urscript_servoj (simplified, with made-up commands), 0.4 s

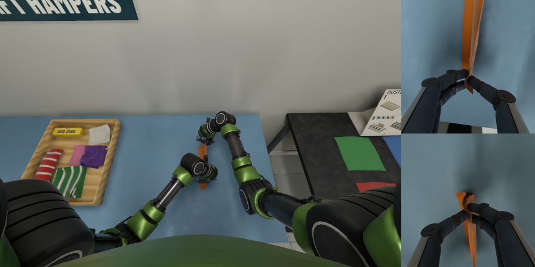R joints -14 12 79 43 -81 101, 529 -26 97, 0 8 -100, 0 -100 -8, 0, tips 0 -6 142, 12 7 145, -12 7 145. L joints -39 -12 108 28 -74 126, 317 -23 95, 0 8 -100, -1 -100 -8, 0, tips 0 6 142, 12 -8 145, -12 -9 145. Torso joints 761. Base. Head 0 60. Camera 99 0 950, 49 0 -87, 0 -100 0
right: servoj([-0.2359, 0.2149, 1.3799, 0.7585, -1.4212, 1.7584])
right: rq_move(255)
right: set_thumb([0.000, -0.006, 0.142])
right: set_index([0.012, 0.007, 0.145])
right: set_middle([-0.012, 0.007, 0.145])
left: servoj([-0.6801, -0.2098, 1.8770, 0.4927, -1.2848, 2.1964])
left: rq_move(255)
left: set_thumb([0.000, 0.006, 0.142])
left: set_index([0.012, -0.008, 0.145])
left: set_middle([-0.012, -0.009, 0.145])
set_torso([0.761])
set_base([0.000, 0.000, 0.0000])
set_head([-0.0008, 1.0517])

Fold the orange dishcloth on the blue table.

right: servoj([-0.1344, 0.1989, 1.3043, 0.8548, -1.4179, 1.6038])
right: set_thumb([0.000, -0.001, 0.140])
right: set_index([0.012, 0.004, 0.143])
right: set_middle([-0.012, 0.003, 0.143])
left: servoj([-0.7978, -0.1253, 1.7355, 0.3910, -1.2277, 2.3011])
left: set_thumb([0.000, 0.001, 0.140])
left: set_index([0.012, -0.003, 0.143])
left: set_middle([-0.012, -0.003, 0.143])
set_base([0.000, 0.000, -0.0002])
set_head([-0.0020, 1.0513])
